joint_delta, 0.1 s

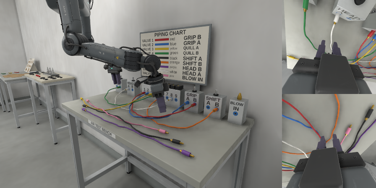R joints -2 1 27 83 -18 -68 9, 422 -416 82, 23 -3 -97, -30 -95 -4, 26. L joints -6 24 -63 108 28 -84 82, 234 75 117, 13 7 -99, 70 -71 5, 27. Torso joints 725. Base. Camera 215 -1103 344, 15 95 -26, 99 -16 -3

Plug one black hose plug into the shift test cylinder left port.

R531534543444530514520500 B500500500
